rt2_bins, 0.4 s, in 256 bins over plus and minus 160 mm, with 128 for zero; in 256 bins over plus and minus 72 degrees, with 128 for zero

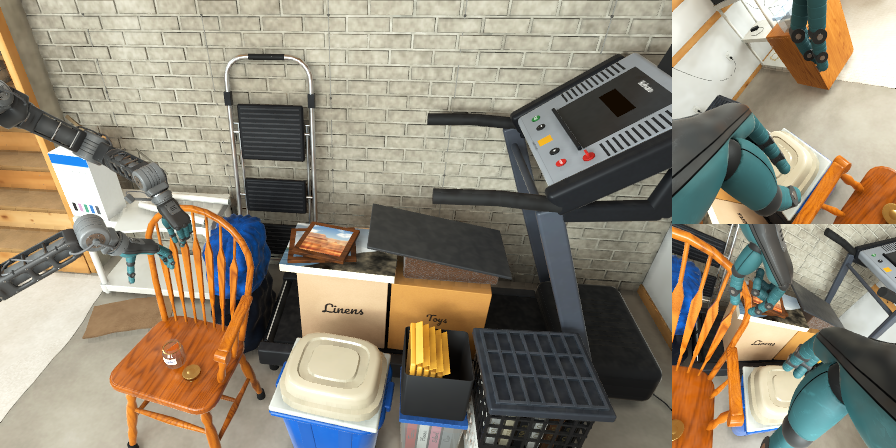R 541 2 1088, 0 0 -100, 64 77 0, 91, tips 15 -7 125, 21 100 126, 4 100 125, -13 101 122. L 548 180 1058, -7 6 -100, -87 48 9, 8, tips 15 -30 125, 15 -63 126, 6 -43 74, -10 -40 66. Base. Camera 1198 -929 1931, -10 82 -57, 99 11 -2

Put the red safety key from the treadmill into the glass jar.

0 128 128 128 128 128 128 11 128 128 128 128 128 128 128 128 128 128 128 128 128 128 128 128 128 128 235 128 128 128 128 128 128 128 128 128 128 128 128 205 126 130
